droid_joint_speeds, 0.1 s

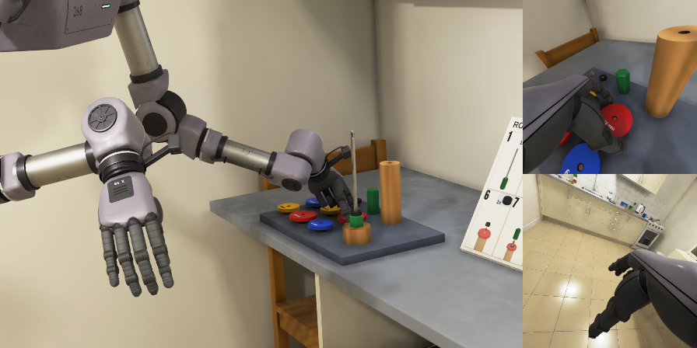R joints -27 7 129 -32 -81 81, 307 -393 229, 24 -2 -97, 28 -96 9, 96, tips 15 -12 123, 26 105 124, 5 106 125, -16 106 122, -40 102 103. L joints 2 12 67 -31 -56 120, 450 480 43, 39 1 -92, 11 -99 4, 49, tips 15 -2 124, 24 -90 126, 5 -43 74, -11 -40 66, -27 -38 59. Torso joints 790. Base. Camera 702 -1442 623, -22 95 -24, 97 21 -7

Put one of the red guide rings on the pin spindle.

[0.01, 0.00, 0.00, 0.00, 0.00, 0.00, 0.00, 0.000, 0.000, 0.000, 0.000, 0.000, 0.000, 0.000, 0.000, 0.000, 0.000, 0.000, 0.000, 0.000, 0.000, 0.000, 0.04, 0.00, -0.09, -0.02, 0.05, 0.03, 0.56, 0.000, 0.000, 0.000, 0.000, 0.000, 0.000, 0.000, 0.000, 0.000, 0.000, 0.000, 0.000, 0.000, 0.000, 0.000, 0.000, 0.000, 0.000, 0.00]
